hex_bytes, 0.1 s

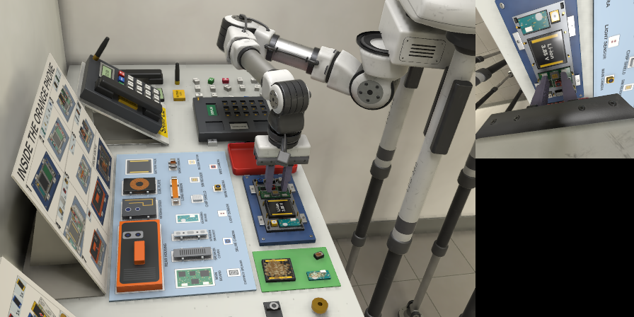R 137 726 913, 0 100 0, -99 0 -14, 24. Base. Camera 777, 4 58 81, 100 -7 0

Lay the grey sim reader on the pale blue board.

800800800800800800C80800800800
